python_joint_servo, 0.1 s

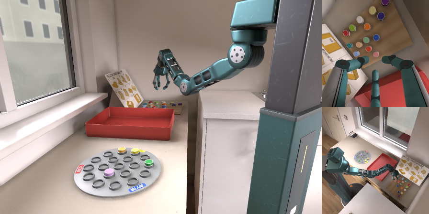R joints -1 55 79 -16 -83 -166, 707 -33 995, 21 -8 -98, -92 32 -22, 37, tips 0 -27 152, 23 14 152, -23 14 153. Torso joints 582. Base. Camera -394 735 1239, 79 -55 -27, -58 -82 -1
arm.servo_j([-0.012, 0.961, 1.370, -0.277, -1.446, -2.894])
arm.gripper.move(0.037)
arm.move_thumb(0.000, -0.027, 0.152)
arm.move_index(0.023, 0.014, 0.152)
arm.move_middle(-0.023, 0.014, 0.153)
torso.move(0.582)
base.move(0.000, 0.000, 0.000)

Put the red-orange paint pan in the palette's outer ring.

arm.servo_j([0.056, 1.006, 1.250, -0.287, -1.284, -2.878])
arm.move_thumb(0.000, -0.026, 0.152)
arm.move_middle(-0.023, 0.013, 0.152)
